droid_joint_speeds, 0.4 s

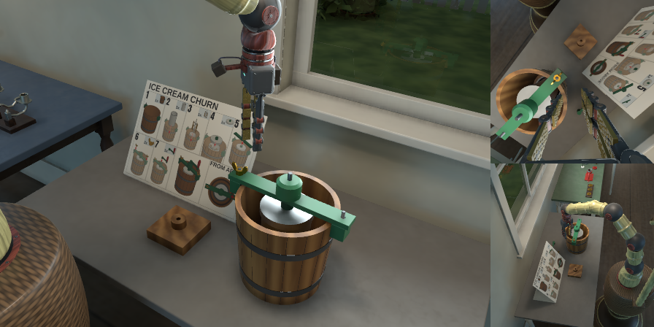R joints 32 11 30 81 0 58 16, 539 -317 308, 0 1 -100, 74 67 0, 41. Torso joints 201. Base. Camera -210 -704 809, 73 40 -56, 49 -87 2

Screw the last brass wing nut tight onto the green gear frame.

[-0.03, 0.09, -0.03, -0.09, -0.01, 0.04, -0.67, 0.69, 0.000, 0.000, 0.000, 0.000]
